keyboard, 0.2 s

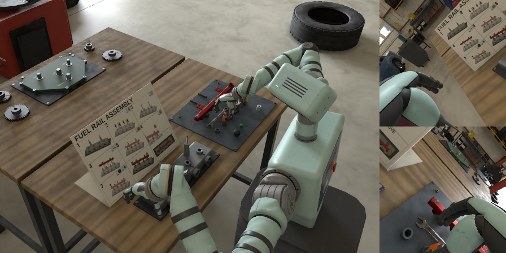R 179 1067 1321, 0 100 0, -83 0 56, 52, tips 13 7 104, 20 71 106, 5 71 105. L -102 896 685, 0 100 0, 87 0 -49, 81, tips 13 10 103, 18 -89 104, 3 -89 105. Base. Camera 1170, 2 66 75, 100 -3 0

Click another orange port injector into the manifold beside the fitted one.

R> d12 f11 w21
